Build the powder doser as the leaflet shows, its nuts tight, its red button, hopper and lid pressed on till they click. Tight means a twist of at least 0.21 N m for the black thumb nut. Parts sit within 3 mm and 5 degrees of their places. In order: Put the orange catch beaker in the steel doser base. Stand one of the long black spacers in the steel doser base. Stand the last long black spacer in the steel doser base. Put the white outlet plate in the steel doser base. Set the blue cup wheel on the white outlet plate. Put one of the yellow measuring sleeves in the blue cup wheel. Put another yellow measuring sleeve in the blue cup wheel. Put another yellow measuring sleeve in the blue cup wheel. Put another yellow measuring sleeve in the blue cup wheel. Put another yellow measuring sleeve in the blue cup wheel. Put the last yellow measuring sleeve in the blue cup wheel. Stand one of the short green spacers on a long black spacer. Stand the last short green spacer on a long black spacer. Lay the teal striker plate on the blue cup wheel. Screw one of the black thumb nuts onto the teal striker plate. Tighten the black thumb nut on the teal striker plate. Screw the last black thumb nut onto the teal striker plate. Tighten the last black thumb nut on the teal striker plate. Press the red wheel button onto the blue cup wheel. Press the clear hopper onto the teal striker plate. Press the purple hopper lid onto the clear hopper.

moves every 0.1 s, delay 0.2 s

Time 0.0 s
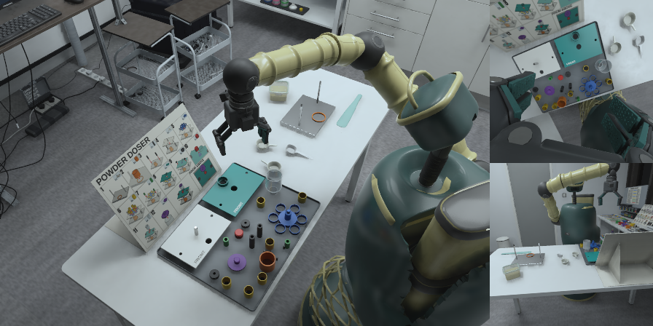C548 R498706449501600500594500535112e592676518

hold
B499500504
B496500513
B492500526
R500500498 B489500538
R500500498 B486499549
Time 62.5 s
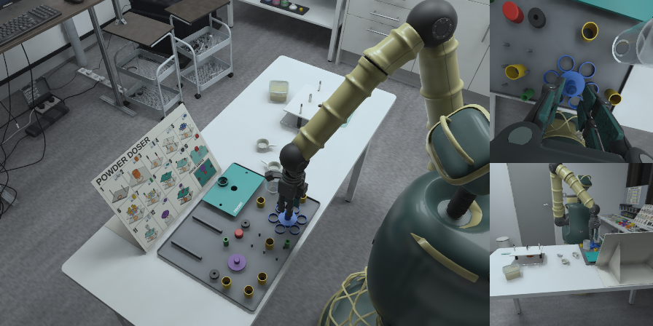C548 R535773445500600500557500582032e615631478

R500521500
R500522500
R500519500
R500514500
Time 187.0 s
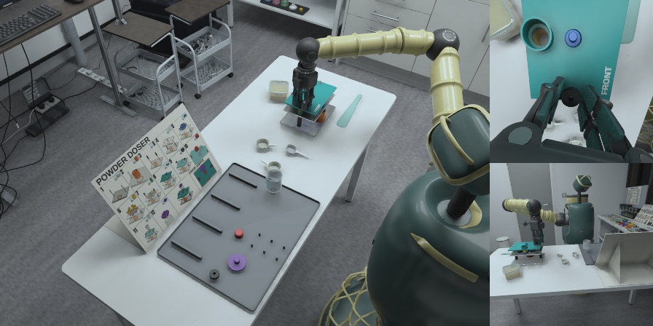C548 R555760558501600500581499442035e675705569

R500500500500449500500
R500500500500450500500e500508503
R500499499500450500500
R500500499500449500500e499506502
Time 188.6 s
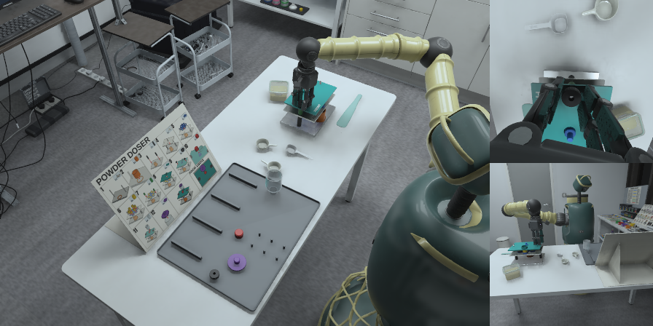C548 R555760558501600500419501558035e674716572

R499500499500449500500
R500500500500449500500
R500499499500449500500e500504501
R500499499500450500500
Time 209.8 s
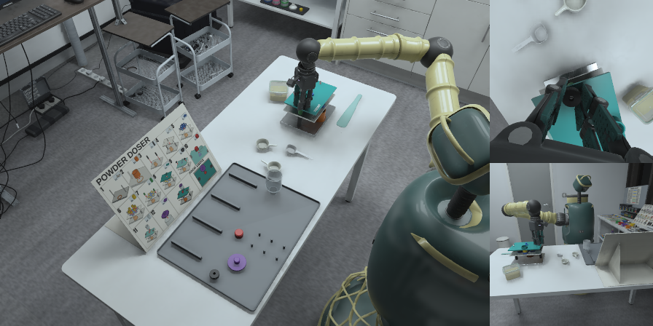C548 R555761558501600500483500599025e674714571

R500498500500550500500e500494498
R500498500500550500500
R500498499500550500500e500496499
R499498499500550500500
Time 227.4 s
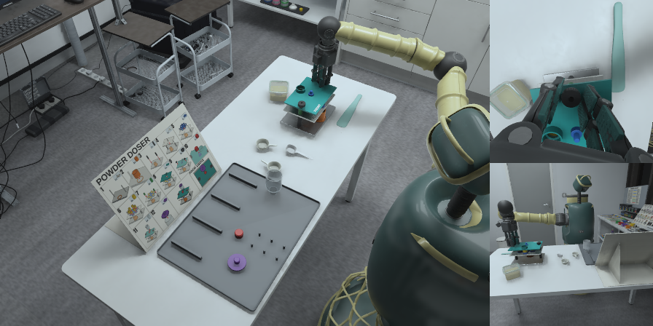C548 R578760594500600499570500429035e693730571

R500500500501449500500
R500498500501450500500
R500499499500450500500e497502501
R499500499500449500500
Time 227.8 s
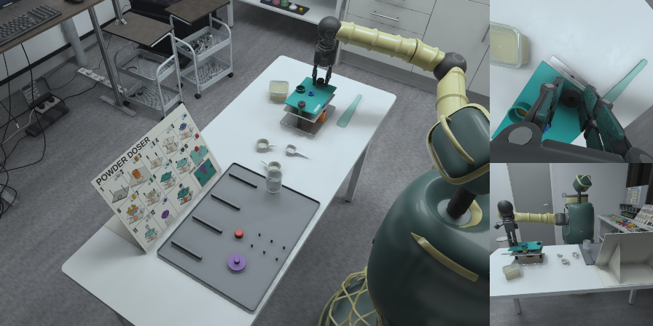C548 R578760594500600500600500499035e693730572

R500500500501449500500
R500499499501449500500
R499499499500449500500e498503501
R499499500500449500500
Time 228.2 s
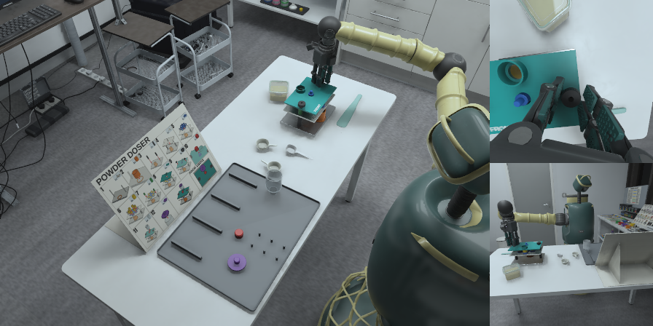C548 R578760594500600500571500570035e693731572

R500500500501450500500
R500499499501450500500
R500499498500449500500e500502500
R500500499500449500500
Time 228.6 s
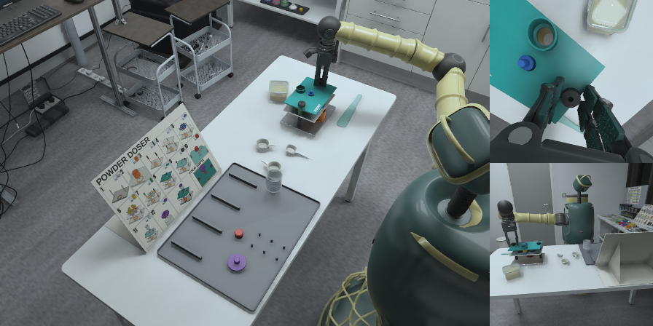C548 R578760594500600500501500600035e693731572

R500500500501449500500
R500498499501449500500e498502501
R500499499500449500500
R500501500500449500500
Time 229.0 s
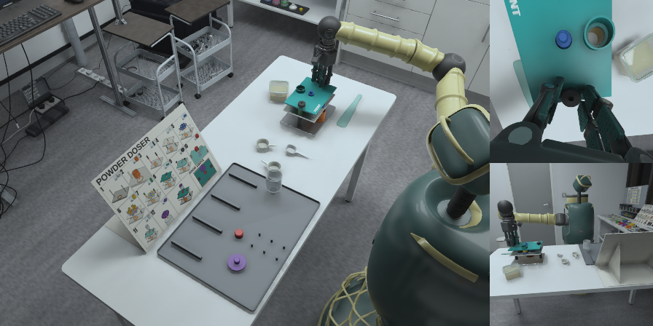C548 R578760594500600500430500571035e692732572

R500500500501450500500
R500499499501450500500e498504501
R500499499500453500500
R500500499500471500500
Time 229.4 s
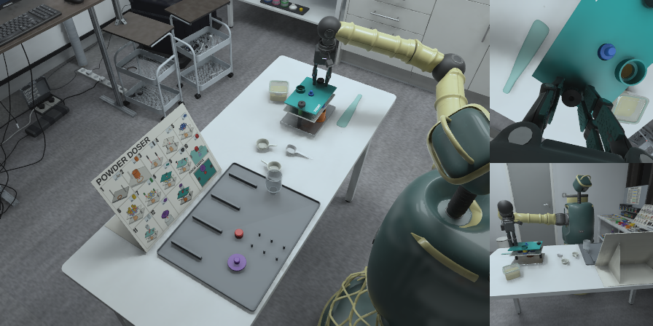C548 R578760594500600500400500501035e692733572

R499498499500494500485
R499498499500520500500
R500499500500541500500
R500500499500550500500
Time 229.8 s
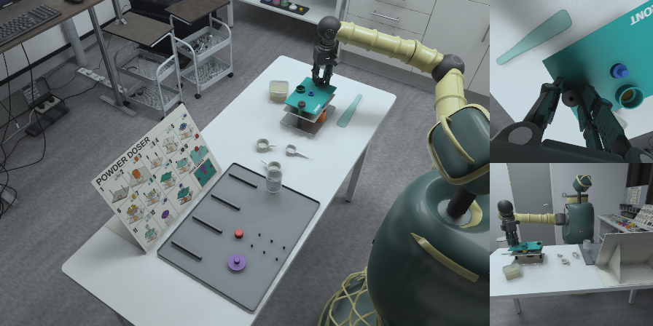C548 R578760594501600500401500489027e692733572

R500500499500551500500e500501500
R500500499500551500500
R500500499500551500490
R500500499500551500500
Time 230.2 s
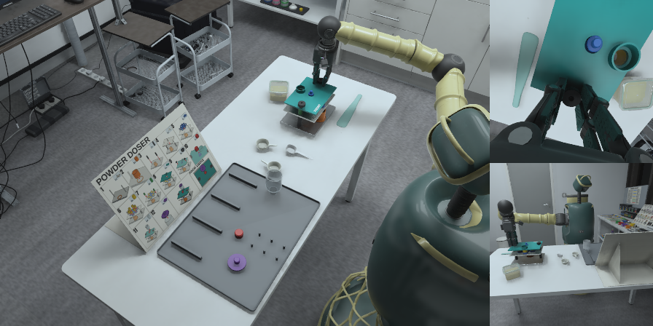C548 R578760594500600500421501562026e692732572

R500500499500551500500e501501500
R500500499499551500500
R500500499499551500500
R500499499500551500500
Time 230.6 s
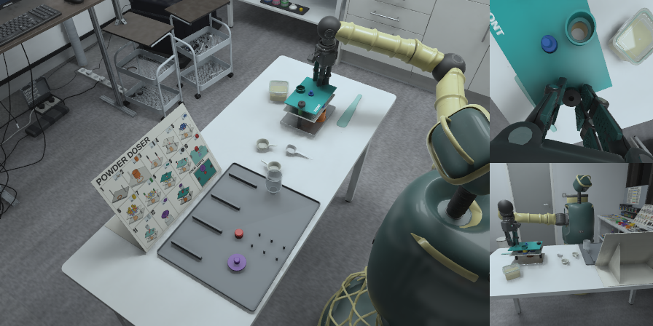C548 R578760594500600500488500599026e693732572

R500499499500551500500e501501500
R500499499499550500500
R500499499499550500500
R500499499500551500500
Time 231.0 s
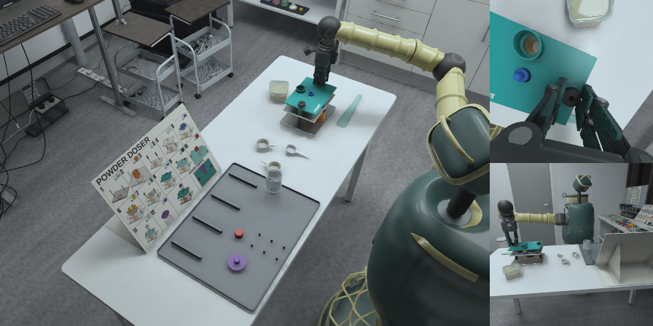C548 R578760594501600500562500579026e693731572

R500499499500551500500e500501500
R500499499500551501500
R500499499500551501500
R500499499499551500500
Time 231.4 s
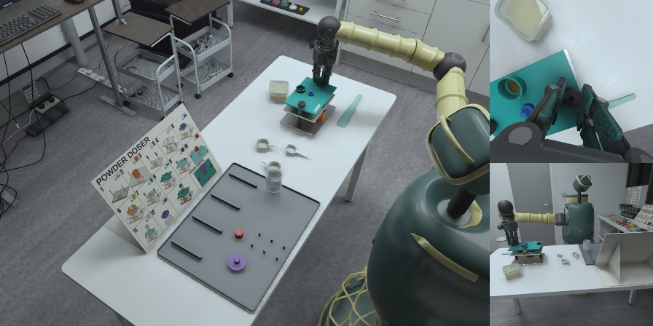C548 R578760594501600500599499512026e693731572

R500499499499551500500e501501500
R500499499500551501500
R500499499500551500500
R500499499500551500500e500500500
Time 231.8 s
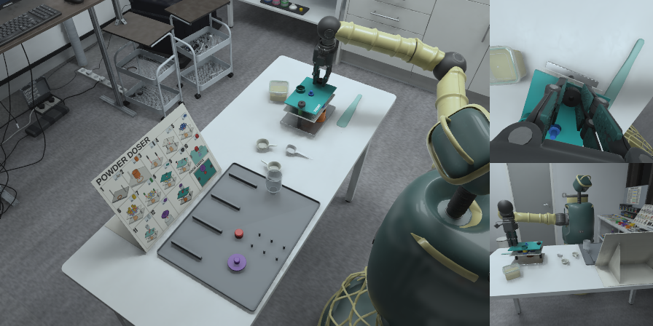C548 R578760594501600500579499438026e693730572

R500499499500547501500
R500499499500529500500
hold
hold
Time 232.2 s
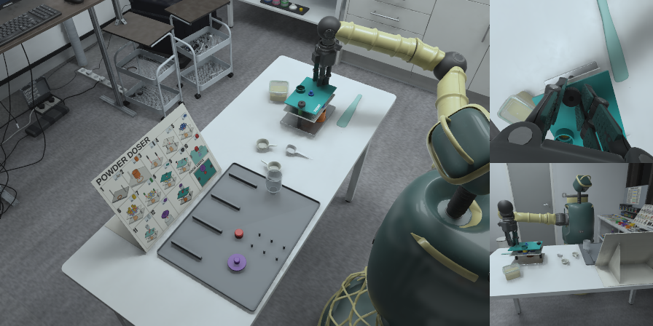C548 R578760594501600500526500403026e693730572

R500499499500500500500
R500499499500497500510
R500499499500478500508
R500498499500459500500
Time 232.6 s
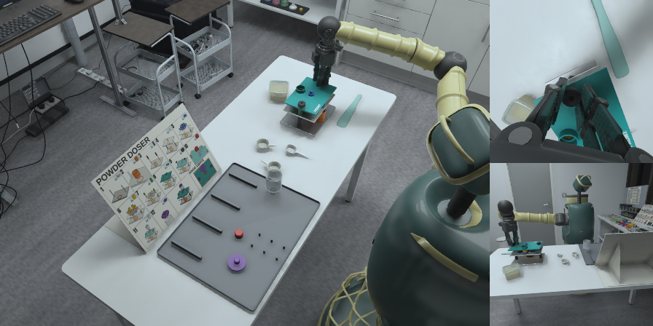C548 R578760594501600500527500404028e693730571

R500499500500451500500e499504501
R499500500500449500500
R500500500500449500500
R500499499500449500500
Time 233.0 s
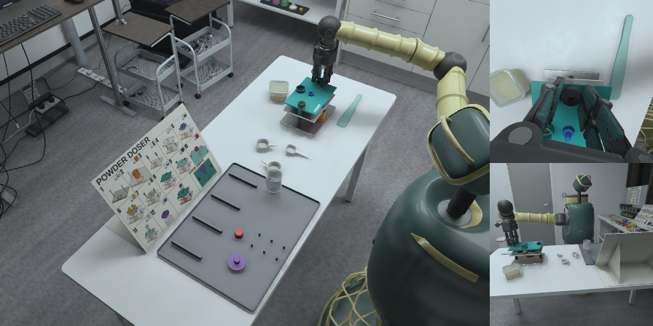C548 R578760594500600499583499444034e693730572

R500499499501449500500e501502500
R499500499501449500500
R500500499500449500500
R500499499500449500500e498503501
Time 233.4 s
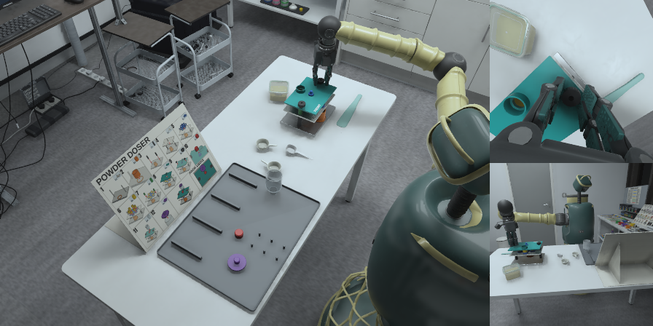C548 R578760594500600500598500519034e693731572

R500499499500450500500
R500500500500450500500
R500499500501449500500
R500499499501449500500e498503501
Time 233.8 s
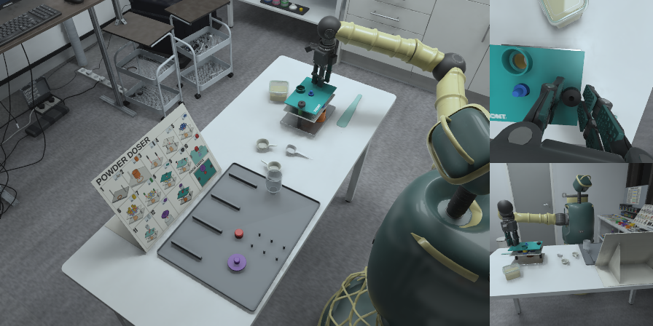C548 R578760594500600499556501583034e693731572

R499499499500449500500
R500500499500449500500
R500499499501450500500
R500499499501450500500e500501500
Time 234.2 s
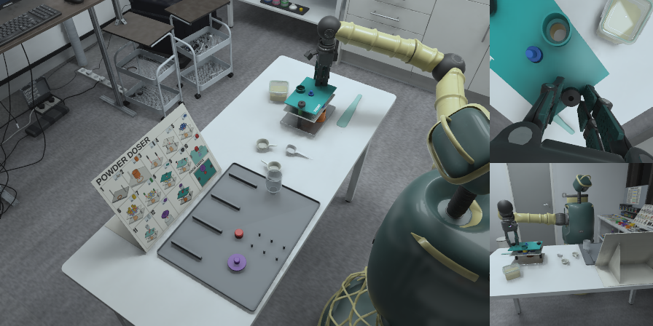C548 R578760594500600499481501598034e693732572

R499499499500449500500
R500500500500449500500
R500499500500449500500e499504501
R500499499500449500500
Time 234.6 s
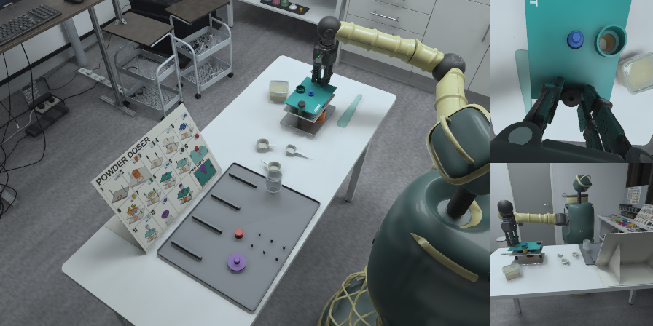C548 R578760594500600499417501556034e693732572

R499500499500449500500
R500499499501453500500
R500499499501471500500
R500500499500494500486
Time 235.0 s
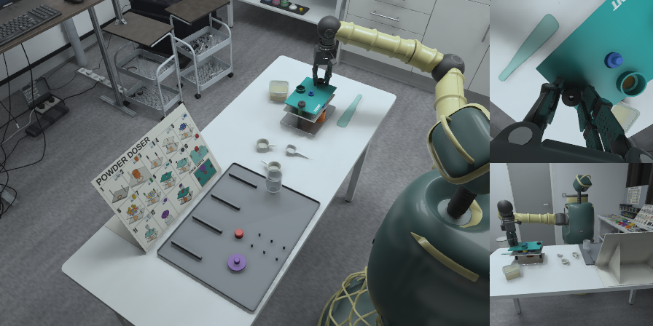C548 R578760594501600500401501483034e692732572

R500500500500521500500
R500500500500542500500e500502500
R500500500500550500500
R500500500500551500500
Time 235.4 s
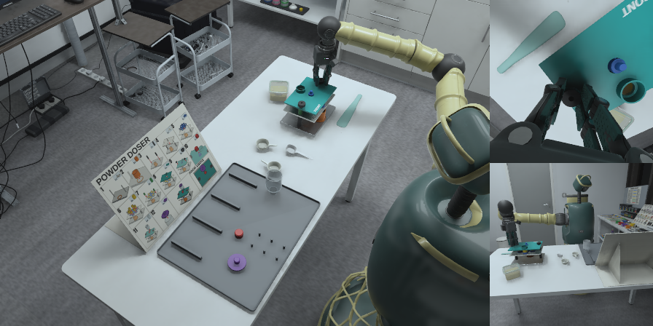C548 R578760594501600500400501508027e692733572

R500500500500551500500
R500500500500552500490e501501500
R500500500500552500500
R500500500500551500500
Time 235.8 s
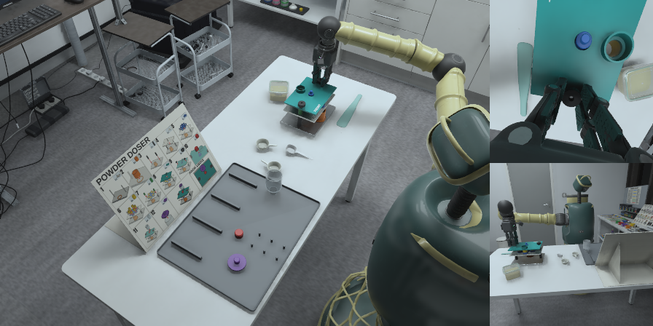C548 R578760594501600500435501576026e693732572

R500500500500551500500e500500500
R500499500500550500500
R500499499500550500500
R500499499500551500500
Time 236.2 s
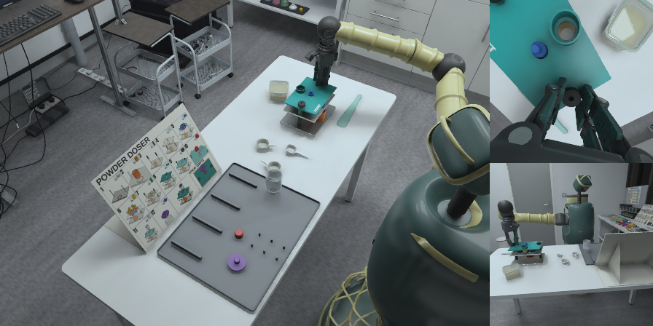C548 R578760594501600500507500600026e693732572

R500499499500551500500e501501500
R500499499500551500500
R500499499500551501500
R500499499500551501500
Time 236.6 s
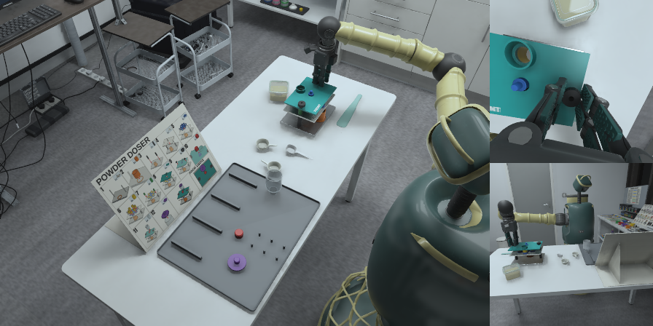C548 R578760594501600500576500565026e693731572

R500499499499551500500e500501500
R500499499499551500500
R500499499500551501500
R500499499500551501500
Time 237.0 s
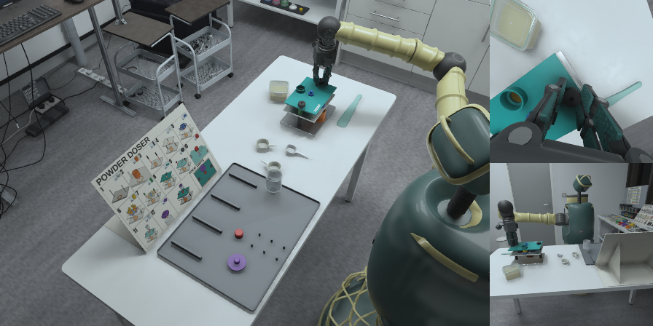C548 R578760594501600500600499492026e693731572

R500499499500551501500e501501500
R500499499500550501500
R500499499500550501500
R500499499500548501500e500500500
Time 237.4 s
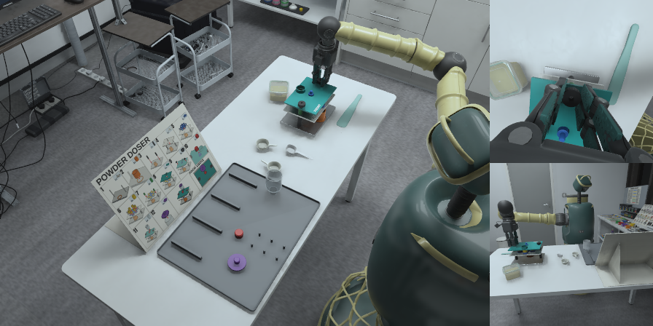C548 R578760594501600500565499424026e693730572

R500499499500530501500
hold
hold
hold
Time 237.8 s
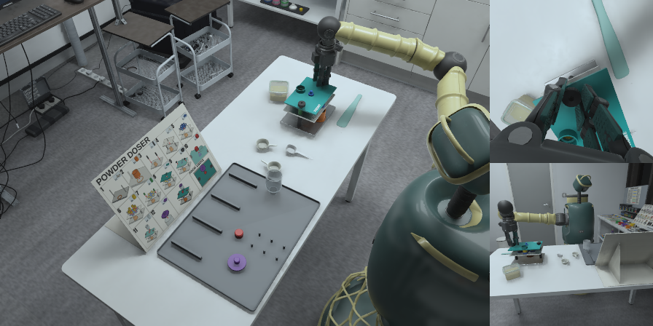C548 R578760594501600500525500403026e693730572

R500499499500478500510
R500499499500456500508
R500499499500450501500e501502500
R500499499500449501500
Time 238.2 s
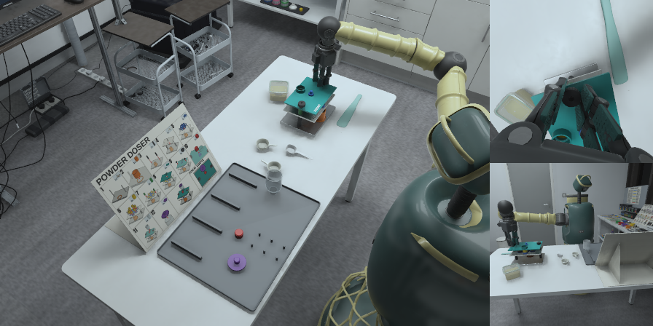C548 R578760594501600500555499417035e693730571

R499500500500449500500
R499499500501449500500e498503501
R500499499501449500500
R500500499500450500500
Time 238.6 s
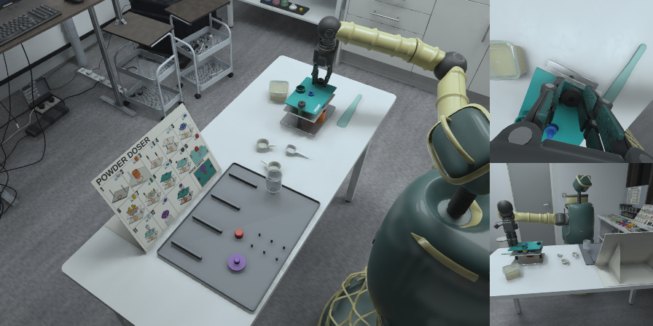C548 R578760594500600500598500480034e693731572

R500499499500449500500
R500499499501449500500e498504501
R500499499501449500500
R500500500500449500500
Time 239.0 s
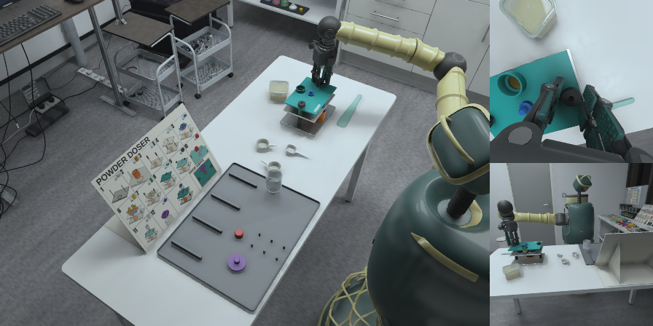C548 R578760594500600500583500555034e693731572

R500499500500450500500
R500499499501450500500
R499500499501449500500e498504501
R499500499501449500500
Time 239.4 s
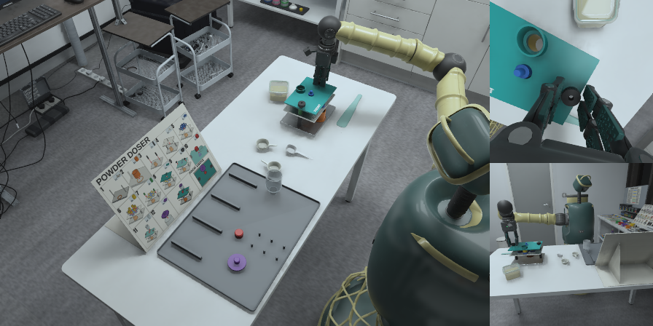C548 R578760594500600499520501598034e693731572

R500500500500449500500
R501499499500449500500
R500499499501450500500
R499499499501450500500e498503501
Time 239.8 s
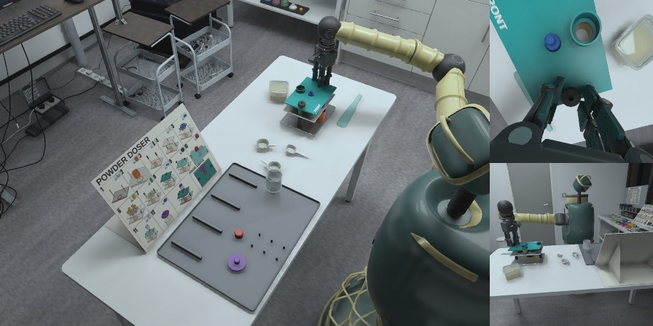C548 R578760594500600499445501583034e693732572

R500499499500449500500
R500500500500449500500
R500499500501449500500
R499499499501453500500e500501500
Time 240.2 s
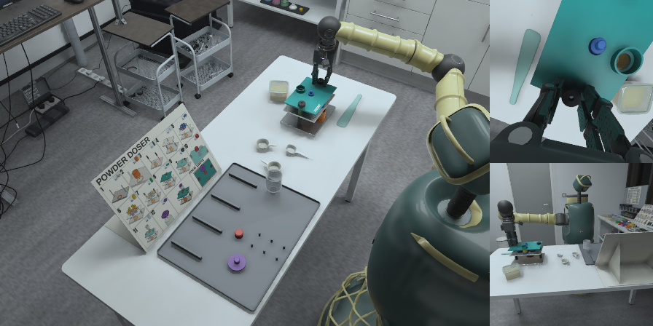C548 R578760594500600499402500520034e693733572

R500500499500471500500
R500501499500494500486
R500500499500521500500
R500499499500541500500
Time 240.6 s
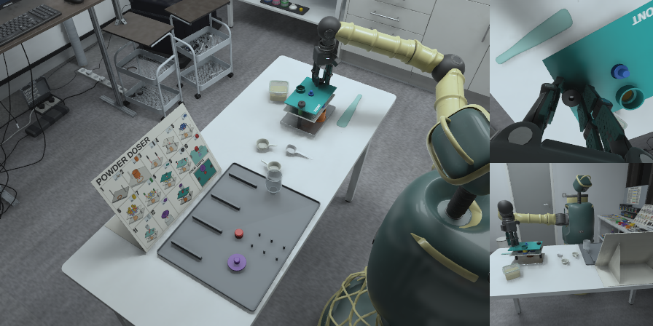C548 R578760594500600500403500477030e693733572

R500499499500549500500e500500500
R500499499500551500492
R500499499499551500492
R500499499499551500500e500500500
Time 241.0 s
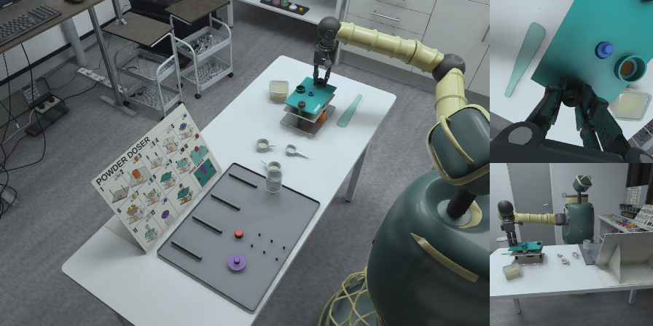C548 R578760594500600500411500545025e693732572

R500499499500551500500
R500499499500551500500
R500499499499551500500e500499500
R500499499499551500500
